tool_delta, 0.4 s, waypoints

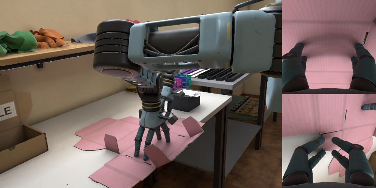R 52 404 960, -30 87 -39, -53 -50 -69, 14, tips 19 -17 132, 19 14 131, -19 14 131, -19 -17 132. L 19 413 740, 0 100 1, -61 0 -80, 112, tips 19 66 131, 19 -66 131, -19 -66 132, -19 66 131. Base. Camera 428, -2 30 96, 100 5 0

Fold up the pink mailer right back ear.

R500529477499500500486t500504499i500500500m500501500r500503500 L501501507500500500489t500497501i500504502m500502501r500498501 B500500500
